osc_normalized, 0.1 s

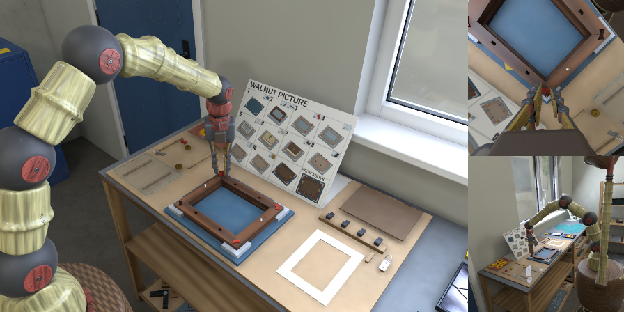R 651 44 864, 0 1 -100, -69 72 0, 19. Camera -37 -628 1597, 61 54 -58, 66 -75 -2

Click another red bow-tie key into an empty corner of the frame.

[0.005, 0.007, -0.009, 0.000, 0.000, 0.000, 0.86]
